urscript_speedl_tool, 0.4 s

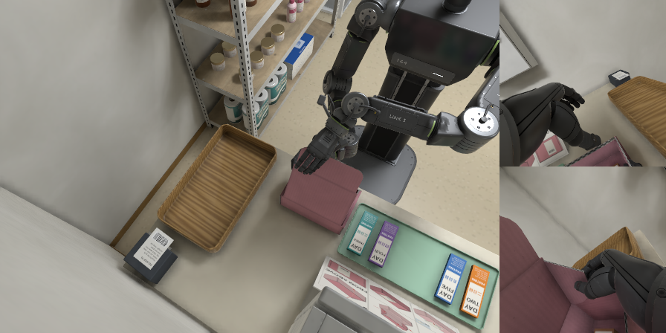R 86 1034 497, -54 1 -84, -84 -2 54, 0, tips 14 37 103, 17 48 104, 3 48 105, -11 48 102, -14 44 91. L 93 876 458, -39 92 -6, 50 26 83, 61, tips 13 -3 104, 17 -77 105, 4 -77 105, -11 -77 102, -23 -75 91. Base. Camera 1162, -7 89 45, 100 7 0

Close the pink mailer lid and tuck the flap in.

speedl(in_tool([0.000, 0.000, 0.000, 0.00, 0.00, 0.00]), a=5) # right
rq_move(255) # right
set_thumb([0.000, 0.000, 0.000]) # right
set_index([0.000, 0.000, 0.000]) # right
set_middle([0.000, 0.000, 0.000]) # right
set_ring([0.000, 0.000, 0.000]) # right
set_little([0.000, 0.000, 0.000]) # right
speedl(in_tool([0.003, -0.004, 0.007, 0.00, 0.00, 0.00]), a=5) # left
rq_move(57) # left
set_thumb([0.000, 0.000, 0.000]) # left
set_index([0.000, 0.000, 0.000]) # left
set_middle([0.000, 0.000, 0.000]) # left
set_ring([0.000, 0.000, 0.000]) # left
set_little([0.000, 0.000, 0.000]) # left
set_base([0.000, 0.000, 0.000])
